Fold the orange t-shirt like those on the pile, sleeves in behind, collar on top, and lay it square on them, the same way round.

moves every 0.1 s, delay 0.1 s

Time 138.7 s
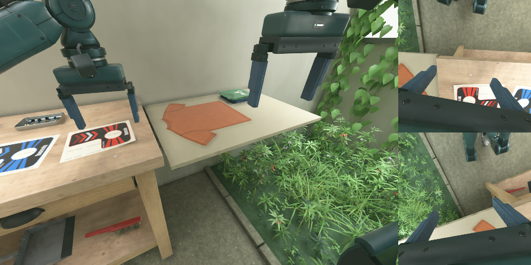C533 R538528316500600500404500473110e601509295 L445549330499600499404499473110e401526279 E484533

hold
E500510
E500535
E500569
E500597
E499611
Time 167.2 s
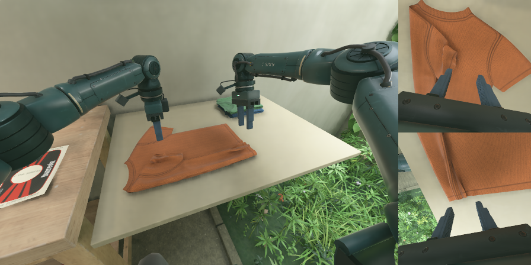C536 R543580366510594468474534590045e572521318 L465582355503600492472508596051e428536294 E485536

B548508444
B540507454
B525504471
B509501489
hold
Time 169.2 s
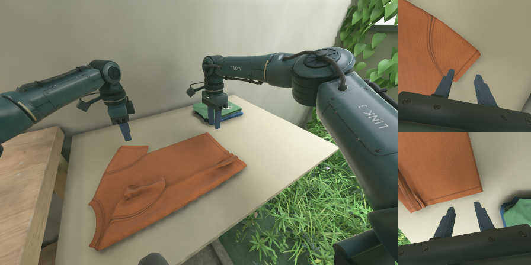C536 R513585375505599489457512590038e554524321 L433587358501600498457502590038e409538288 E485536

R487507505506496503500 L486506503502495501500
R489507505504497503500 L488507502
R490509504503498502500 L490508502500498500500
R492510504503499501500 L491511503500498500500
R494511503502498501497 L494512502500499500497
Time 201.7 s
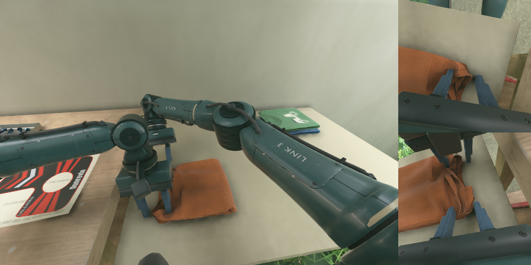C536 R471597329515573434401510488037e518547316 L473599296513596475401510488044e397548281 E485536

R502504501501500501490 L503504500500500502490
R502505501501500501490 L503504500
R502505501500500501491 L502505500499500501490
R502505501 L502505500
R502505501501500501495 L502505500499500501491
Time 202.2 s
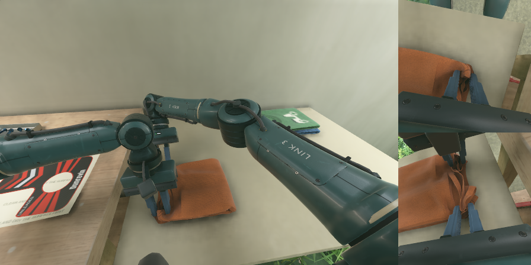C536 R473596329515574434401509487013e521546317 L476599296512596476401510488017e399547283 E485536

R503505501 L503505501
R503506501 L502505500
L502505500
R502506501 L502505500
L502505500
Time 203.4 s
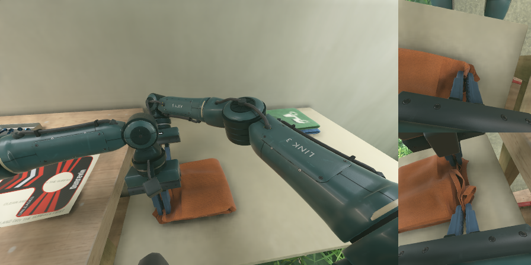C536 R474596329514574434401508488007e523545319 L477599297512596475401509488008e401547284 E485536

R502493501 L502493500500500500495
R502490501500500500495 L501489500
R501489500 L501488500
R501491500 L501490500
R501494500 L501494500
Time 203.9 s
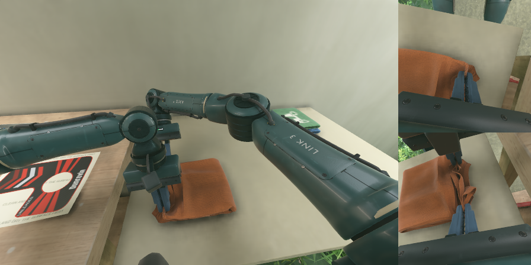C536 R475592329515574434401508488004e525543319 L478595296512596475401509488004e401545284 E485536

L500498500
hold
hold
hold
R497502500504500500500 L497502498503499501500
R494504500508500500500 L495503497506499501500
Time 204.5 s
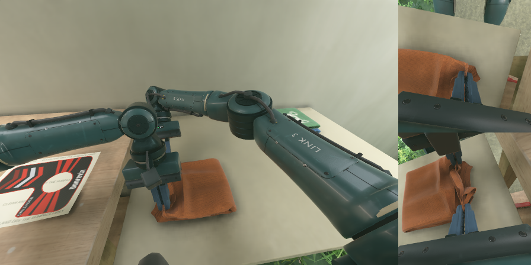C536 R475591329514574435401508488004e525542319 L478593296512596476401509488004e401544284 E485536

R494503500510499500500 L495503496508499500500
R495503500509499501500 L495503497508499500500
R495503500509499501500 L495502498508499500500
R496502501509499500514 L496502499507500500515
R498501501506500499509 L496502499504500500511
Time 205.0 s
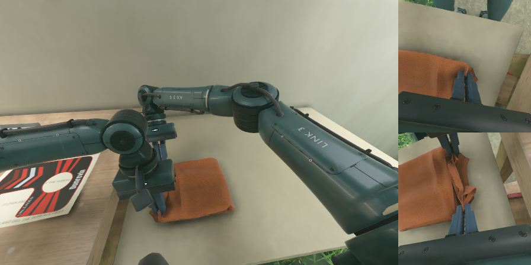C536 R472593329515585449401510487004e527538319 L475594295512599490401511488004e396543281 E485536

R499500500502500498518 L497501500502500499522
R499501500500500497500 L497501500501500498500
R499501500500500497521 L497501499500500497531
R499500500500500497500 L498501499
R500500500501500497500 L499501499500500498500
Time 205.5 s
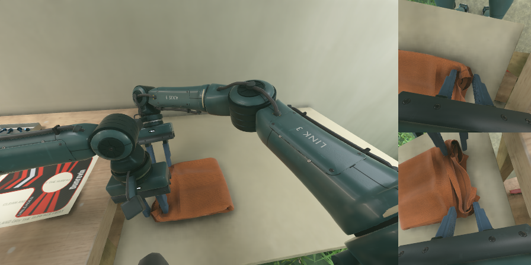C536 R471593329519586452402515488039e526537319 L473595294515599493402514488038e393544278 E485536

R500502500 L499502500
R499504499500500499500 L499504500500500499500e497501498
R499506499500500499500 L499507500500500499500e497500498
R499508500500500499500 L499509500
R500510500500500499500 L500510500500500499500
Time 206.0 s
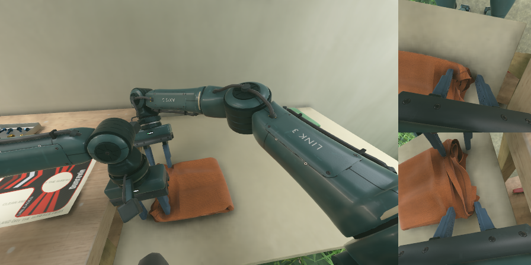C536 R471594329522585452402518488040e523538318 L473597294517598493402516488046e391545277 E485536

R500510500 L500510500
R500507500 L500507500
hold
hold
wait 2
R502504501501500497492 L502504500500500498490
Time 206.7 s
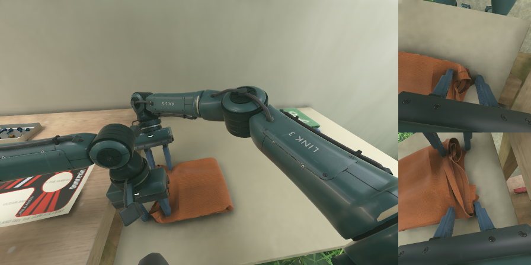C536 R471597329522585452402518488040e522540318 L473600295518598493402517488046e391546277 E485536

R504503501501500494490 L505504501500500495490
R506504501501500492500 L506504501500500494490
R507503501501500493490 L506504501500500494490
R508504501501500493490 L507505501501500493490
R507503501501500493494 L507504501501500493490
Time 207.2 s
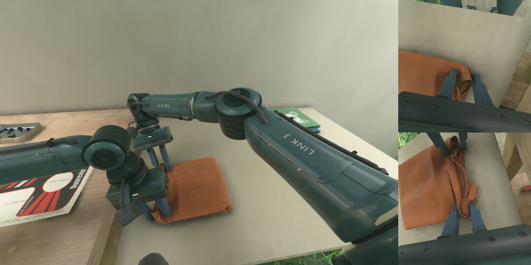C536 R472597330529584453404527489021e519540317 L475599295526597495404525488028e389548275 E485536

R506504501 L506505501500500495490
R507504501500500497490 L506505500499500498490
R507503501 L505504500
R505503501500500499494 L504505500499500500493
R504503501500500499494 L504505500
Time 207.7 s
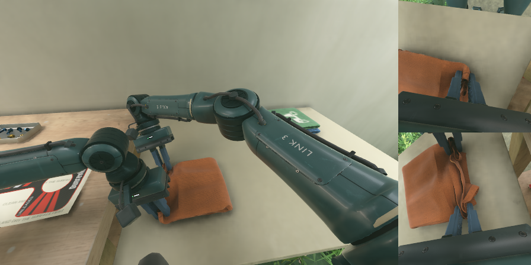C536 R474597330533582454406532489009e518540316 L477599295531595495405530488011e388550274 E485536

L503505500
hold
hold
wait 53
R501498501500500502500 L501500499499500501500
R502493501500500503500 L501494499499500503500
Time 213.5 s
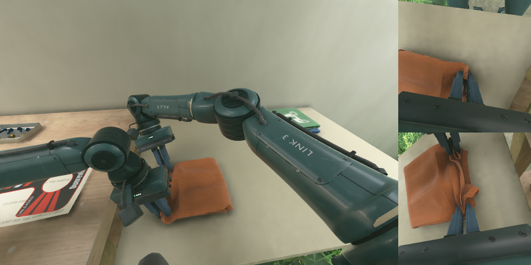C536 R475597330534582453406533489007e519540316 L478599295531595495405530488008e389550275 E485536

R502488501500500504500 L502489500499500504500
R501485500499500505500e511486503 L502485501499500504500
R501483500499500505500 L502483500499500503500
R501484500499500505500 L501483500500500503500
R500485500500500504500 L501485500500500503500
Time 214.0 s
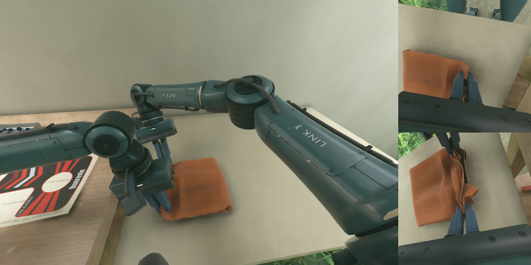C536 R475589330527584453404525489006e524535318 L478592295525597494404524488007e392545278 E485536

R500488500500500503500 L501487500499500503500
R500493500 L500493500
L500498500
R500500500
hold
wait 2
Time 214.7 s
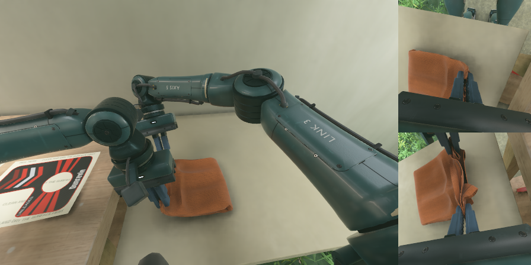C536 R475585329524585453403521488006e527532318 L479587295522597494403521488007e394541279 E485536

R504489500500501502500 L504488501500502502500
R507478501499503503500 L507475501500503503500
R509473502499503504500 L509471501500503503500
R508474502499501503500 L508473501500501503500
R508474502500500503500 L508474501499500503500
R509474502500500503500 L509474501499500503500
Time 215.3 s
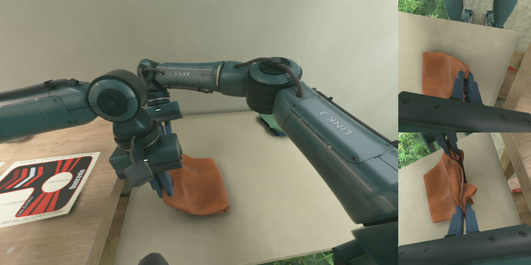C536 R479575330518585451402516491006e533526319 L482576296517598493402516491007e400534282 E485536

R509474502500500503500 L509475502500500503500e515479504
R509475502499500503500 L509476502500500503500
R509476502499500503500 L509477501500500504500
R509478502500501503500 L509477502499501503500
R511477504500502503500e512487497 L509477503499502503500
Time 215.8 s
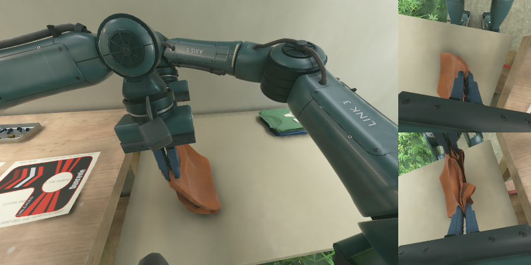C536 R484561331513586451401510491006e540520319 L487563297511599492401510491007e409524285 E485536

R513477506499503503500e512487497 L509477505500503503500
R514477508499505503500e513487496 L508477507500505503500
R515477510500507502500e514485495 L508477509500507503500e518481498
R516478511500509502500e514485495 L506478510500509502500e516476495
R516479511500510503500e514487495 L504480511500510503500e515476494
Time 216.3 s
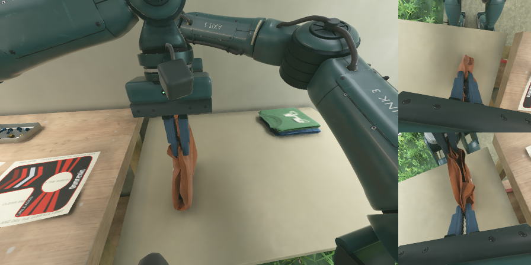C536 R491548334505586450400505499006e547513317 L491550300505599491400505499007e419515286 E485536

R513483512500510503500e514491496 L500484512501510503500e513480493
R511486511500511503500 L498486512501511503500e511482493
R508489510501512503500 L494488512500512503500e509484493
R507491509501513503500 L493491512501512504500e508485493
R506492508501514504500 L491492512501513504500e507486493
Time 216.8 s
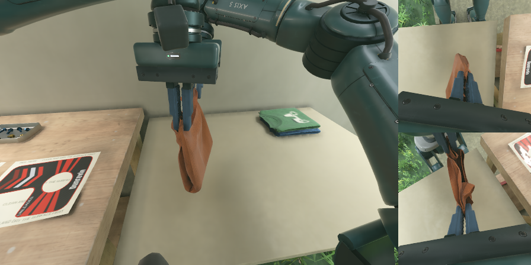C536 R497540340490587451402499519006e554509315 L491541306498600491402499519006e425505282 E485536

R507492508501515504500 L490493512501515504500e507488493
R508493507501516504490 L489493514501516505500e507489493
R508494507501517505500 L489494515502517505500e508489493
R508494506502517505500 L490494516502518505500e508487492
R507494506503518504500 L490495517502518505500e509487491
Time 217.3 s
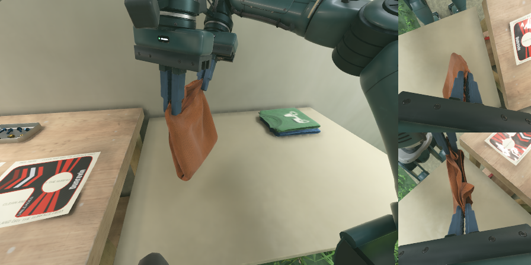C536 R501536344470586458411491546005e566507313 L486537313488599495411491545006e429498278 E485536

R507494505503518504500 L490495517502518505500e507492494
R507496504503518505500 L490496517503518505500
R507496504503517505500 L491496517503517504500
R506496503503516504500 L492497517503516504500
R504496502504516504500 L492497517504515504500
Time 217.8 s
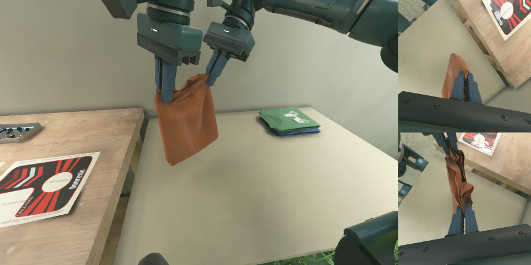C536 R506533346451584478434481573005e584506306 L480534324479598506434482573006e432495277 E485536

R504497502504515504500 L493498516504515504500
R504497501504514504500 L494498516504515504500
R503497501504514504500 L494498516505514504500
R502497501505515503500e516496486 L494497516505514503500
R501498501505514503500 L494497516505514503500
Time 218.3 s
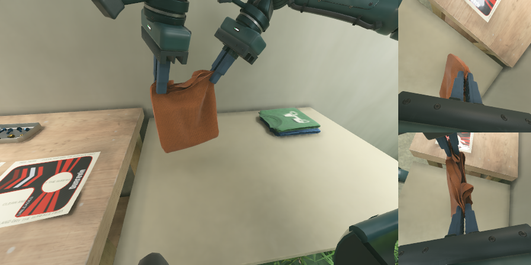C536 R507532347442581499458471586005e594506299 L476533333475595520458471586006e431496277 E485536

R500498500505514503500 L494498516506514503500
R500498500505514503500 L495498516506513503500e493499497
R499497500506513503500 L495498515506513503500e493499497
R499497499506513503500 L496498515506513502500e491500498
R499499499506513502500 L496499515506513502500
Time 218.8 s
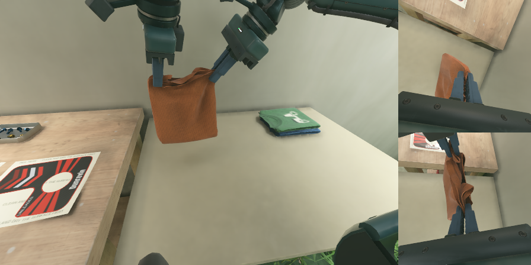C536 R507531347440578520481462590005e599505294 L474532340477591534481462590006e428496277 E485536

R498499499507512502500 L495499515507513502500
R497499499507512502500e503498494 L496499515507513501500
R497499499506512501500 L497499514506511501500e487508501
R498499500503507501500e500500499 L498500509504507501500e492507502
hold
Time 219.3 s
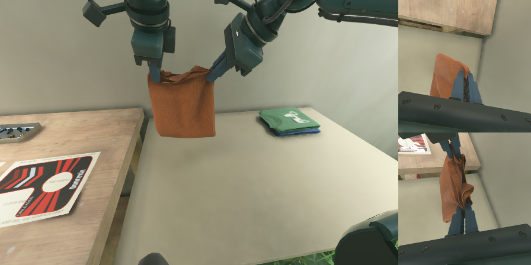C536 R506530347446572542503451587005e601502289 L472532348484586549503451587006e422498277 E485536

R501500500
hold
hold
hold
R500500500501501500500
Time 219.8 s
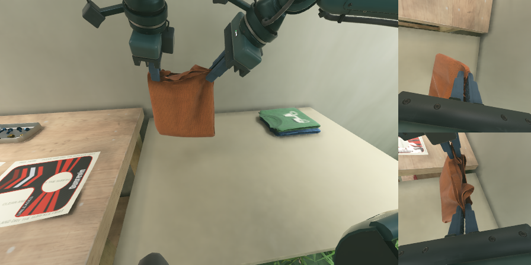C536 R506530347446572544504450587005e602503289 L471532349485585550505450586006e421499277 E485536

hold
hold
hold
hold
hold
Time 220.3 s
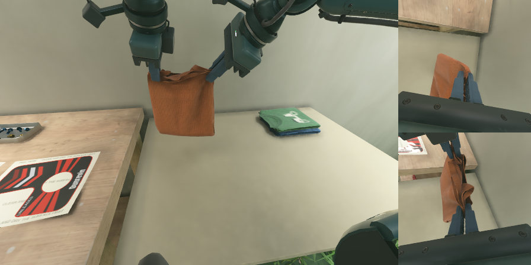C536 R506530347446572545505450586005e602502289 L471532349485585550505450586006e421499277 E485536

hold
hold
hold
hold
hold
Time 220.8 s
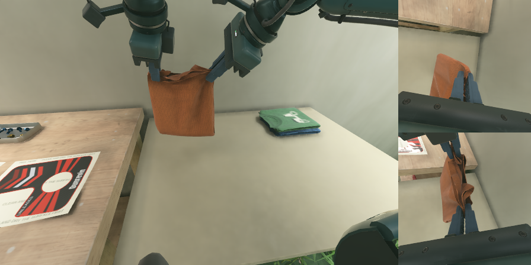C536 R506530347446572545505450586005e602502289 L472532349485585550505450586006e421499277 E485536

E507500
E528497
E557493
E579489
E581489
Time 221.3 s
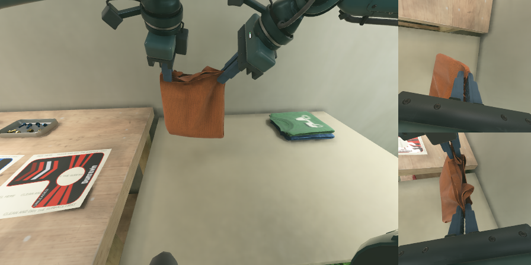C536 R518530346451572550513450585005e607503279 L483532351490585551513450586006e426499284 E491535

E561492
hold
hold
hold
hold
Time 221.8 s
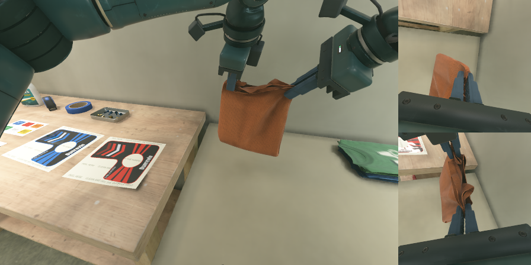C533 R552531334468572562538450578005e617504244 L521533350506585552538450578006e446500303 E508533

hold
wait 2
B500500497
B500500490
B500500480
B500500470
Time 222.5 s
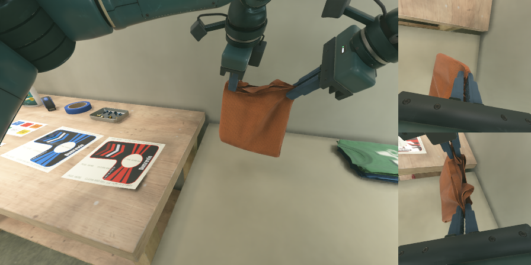C533 R552531334468572562538450578005e617504244 L521533350506585552538450578006e446500302 E508533

B500500460
B500500452
B500500445
B500500438
B500500432
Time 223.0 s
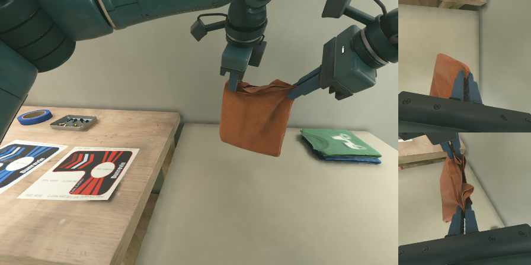C533 R552531334468572562538450578005e617504246 L521533350506585552538450578006e445500302 E508533

B500500427
B500500423
B500500420
B500500419
B500501419
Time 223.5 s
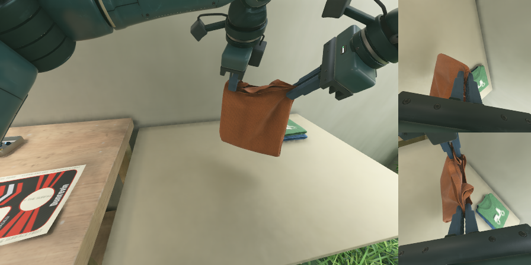C533 R552531334468571562538450578005e617504247 L521533350506585552538450578006e444500301 E508533

B500501420
B500500422
B500500425
B500500429
B500500435
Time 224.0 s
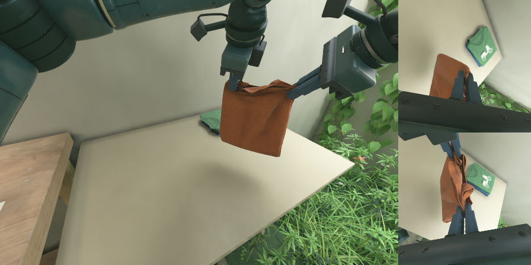C533 R552531334468571562538450578005e617504247 L521533350506585552538450578006e444500301 E508533

B500500441
B500500448
B500500457
B500500466
B500500475
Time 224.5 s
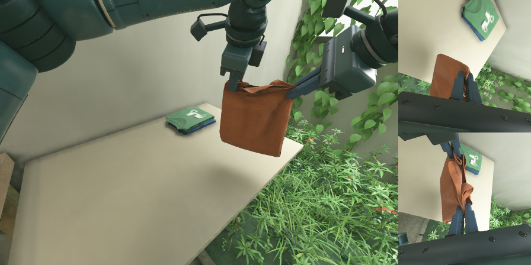C533 R552531334468571562538450577005e618504243 L521533350506585552538450578006e447500303 E508533

B500500484
B500500493
hold
hold
hold
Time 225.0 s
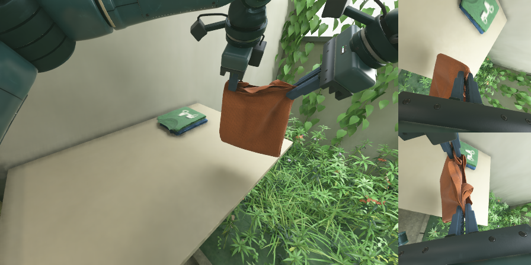C533 R552531334468572562538450578005e618504243 L521533350506585552538450578006e447500303 E508533

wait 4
R496500504501501500500 L497500504501501500500
R492500508502501500500 L493500509502501500500
R489501511503501500500 L489500513503501499500
R488501512504501500500 L489500514504501499500
R487500513504502500500 L488500515505501499500
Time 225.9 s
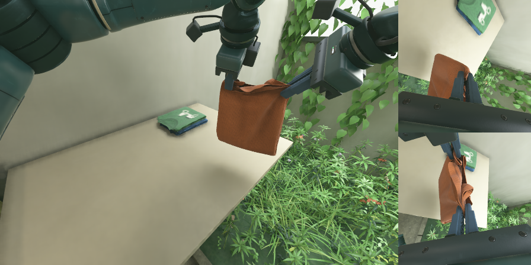C533 R550531337469570564539448576005e616502246 L519533353507584554539448576006e444501304 E508533

R486500514505502499500 L487500517505502500500
R484500515506501499500 L486500518505502500500
R483500516506501500500 L485500519506501499500
R482501518506502500500e481488513 L483500522506501499500
R479501521507502499500e477486515 L481500526507502499500
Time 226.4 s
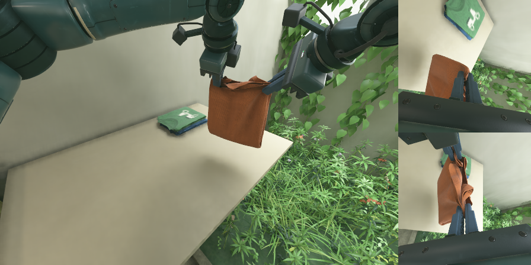C533 R542531345472564571540440570005e609498252 L512533362510578562540440570006e436503305 E508533

R475500524508502498500e473486518 L479501529508502498500
R473501527509502498500e470488520 L477501532509502497500
R471501529510502498500e466490522 L475501535509502497500
R470502531510502498500e464494524 L473500537510502497500
R469502532510501497500e464498526 L472500538510502497500
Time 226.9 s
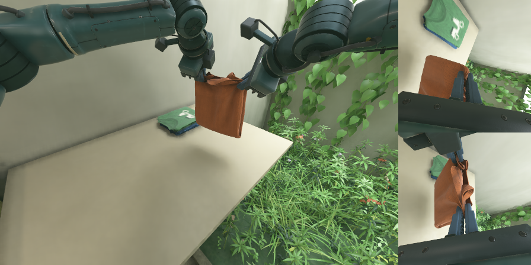C533 R529532359477554581540429558005e594491263 L500534379515568572540430559006e426509306 E508533

R469501532510501497500e464503527 L472501538510502496500
R470501532510502497500e465507526 L473501537510502496500
R470501531510501496500e465510525 L474501535510501496500
R472501529510501496500e468512522 L476501533509501496500
R475501527509501496500e470513520 L478501530508501496500
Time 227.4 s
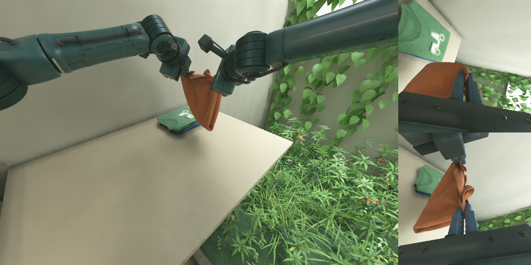C533 R512533377482540590536418544005e574493277 L486534399522553582536418544006e416517307 E508533

R478501525508500496500e473514517 L480501527508500496500
R480501523508500497500 L481501525507500496500
R481501522507500497500 L482501524506500496500
R480501521506500496500 L483501524506500496500
R481501520506500496500 L483502523506499497500
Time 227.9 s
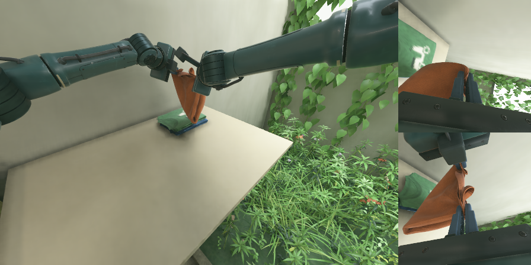C533 R500534390484529595531410532005e559501286 L475535414526540588530410532006e413524308 E508533

R482501520507500496500e482524514 L483503522506499497500e501507503
R484501520507500496500e483525513 L485502521506500496500
R485502519506500497500e482525511 L485502520505499496500
R485502518505499497500e482526509 L486502519505499496500
R486502517505499496500e480525507 L487502518505499496500
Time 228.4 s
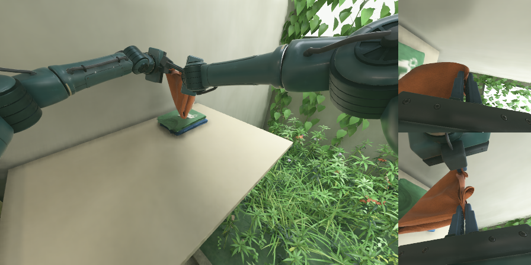C533 R490535401486520597524406523005e548513293 L467537426528529592524406523006e414528310 E508533

R487502516505499496500e480525506 L487503517505499497500
R488501514505499497500e482524505 L488502515504499497500
R494501509503500498500e489516502 L493501509502499498500
hold
L500499500501499500500
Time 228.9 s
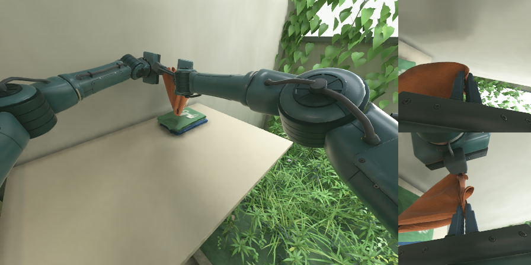C533 R483536408485514598518403517005e538525296 L461538434528521594518403516006e417532312 E508533

hold
hold
hold
hold
hold
